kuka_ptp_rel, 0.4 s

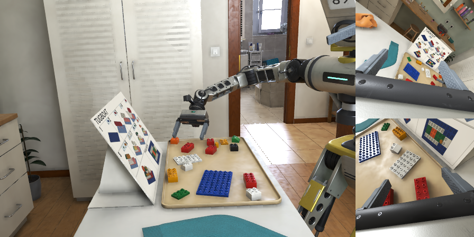R joints 7 82 -21 94 -49 40 -65, 473 -383 871, 57 57 -59, 69 -72 -2, 110. L joints 31 89 22 139 -83 63 61, 360 232 1216, 84 -41 -36, -25 -87 42, 110. Torso joints 358. Base. Camera 935 713 1263, -35 -90 -26, -93 37 -5

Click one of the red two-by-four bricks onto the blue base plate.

R: PTP_REL {A1 -0.06, A2 1.16, A3 -1.00, A4 -0.47, A5 1.47, A6 -0.73, A7 -1.61}
L: PTP_REL {A1 0.03, A2 0.74, A3 -0.03, A4 -0.26, A5 0.47, A6 -0.51, A7 -0.05}
SET_torso({t1 -1.7})
